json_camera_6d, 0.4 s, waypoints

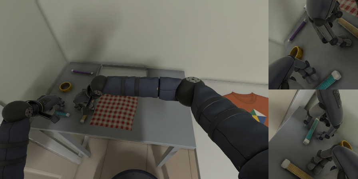R -230 96 644, -1 61 79, -97 -19 14, 34, tips 15 23 124, 24 71 125, 6 71 125, -10 40 66, -22 39 60. L -371 106 635, -20 57 80, -19 77 -60, 34, tips 15 -22 124, 24 -71 125, 6 -71 125, -10 -40 66, -22 -39 60. Base. Camera 583, 0 -62 -79
{"right": {"position": [-0.230, 0.096, 0.644], "rotation": [-0.231, 0.767, -0.599, -0.973, -0.186, 0.137], "gripper": 0.034, "thumb": [0.015, 0.023, 0.124], "index": [0.024, 0.071, 0.125], "middle": [0.006, 0.071, 0.125], "ring": [-0.010, 0.040, 0.066], "little": [-0.022, 0.039, 0.060]}, "left": {"position": [-0.371, 0.106, 0.635], "rotation": [0.960, 0.277, 0.046, -0.195, 0.774, -0.603], "gripper": 0.034, "thumb": [0.015, -0.022, 0.124], "index": [0.024, -0.071, 0.125], "middle": [0.006, -0.071, 0.125], "ring": [-0.010, -0.040, 0.066], "little": [-0.022, -0.039, 0.060]}, "base": [0.000, 0.000, 0.000]}

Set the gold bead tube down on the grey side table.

{"right": {"position": [-0.230, 0.096, 0.646], "rotation": [-0.231, 0.767, -0.599, -0.973, -0.186, 0.137], "gripper": 0.033, "thumb": [0.015, 0.022, 0.124], "index": [0.024, 0.071, 0.126], "middle": [0.006, 0.071, 0.125], "ring": [-0.010, 0.040, 0.066], "little": [-0.021, 0.039, 0.060]}, "left": {"position": [-0.371, 0.106, 0.635], "rotation": [0.961, 0.271, 0.051, -0.186, 0.773, -0.606], "gripper": 0.034, "thumb": [0.015, -0.022, 0.124], "index": [0.024, -0.072, 0.125], "middle": [0.006, -0.070, 0.125], "ring": [-0.010, -0.040, 0.066], "little": [-0.021, -0.038, 0.060]}, "base": [0.000, 0.000, 0.001]}
